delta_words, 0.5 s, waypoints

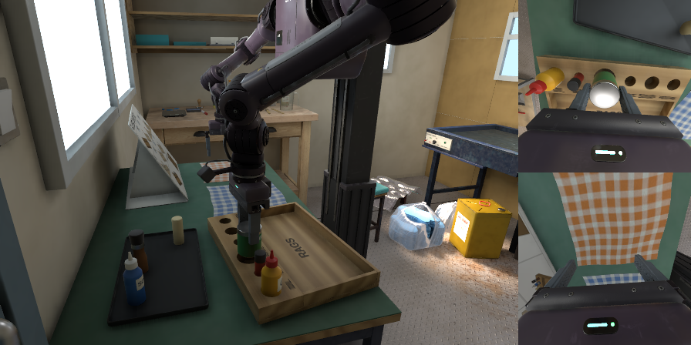R -130 360 1206, 0 100 0, 98 0 21, 110. L -22 357 610, 0 100 0, -39 0 92, 52. Base. Camera 460, 0 35 94, 100 0 0

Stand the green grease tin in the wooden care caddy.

R right 0 tipaway 0 L left 1 down 8 tipaway 0 close 12 B500500500
